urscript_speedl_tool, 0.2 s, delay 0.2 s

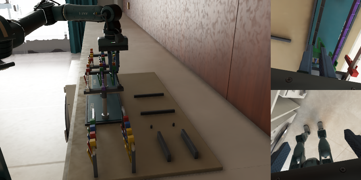R -362 223 325, 0 100 0, -58 0 -82, 110. L -89 306 1000, 0 100 1, -99 0 -15, 14. Base. Camera 481, -1 37 93, 100 2 0

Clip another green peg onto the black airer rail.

speedl(in_tool([0.000, 0.000, 0.000, 0.00, 0.00, 0.00]), a=5) # right
rq_move(0) # right
speedl(in_tool([-0.006, -0.027, 0.006, -0.04, -0.01, 0.00]), a=5) # left
rq_move(255) # left
set_base([0.000, 0.000, 0.00])
